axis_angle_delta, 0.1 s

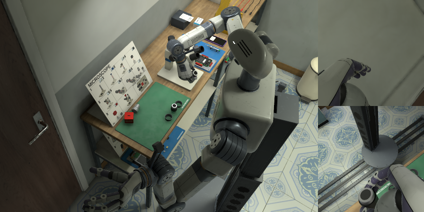R 276 -393 1035, -34 -59 -73, -32 80 -51, 30, tips 16 23 124, 24 66 125, 7 68 125, -10 42 56, -22 41 51. L 416 523 1480, 95 27 17, 32 -88 -35, 96, tips 15 12 123, 21 -106 124, 4 -106 125, -13 -107 122, -28 -104 102. Base. Camera 187 784 2241, 14 -59 -79, -96 -27 4

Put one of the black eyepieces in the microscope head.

right position: -1.3 -3.0 1.8; rotation: -0.44 -0.18 0.88 10.3; gripper: 1.5; thumb: 0.4 3.1 -1.1; index: -0.2 -1.6 -0.5; middle: -0.1 -1.6 -0.6; ring: 0.0 0.1 0.0; little: 0.1 0.0 0.1
left position: 0.0 0.0 0.0
base: 0.0 0.0 0.0
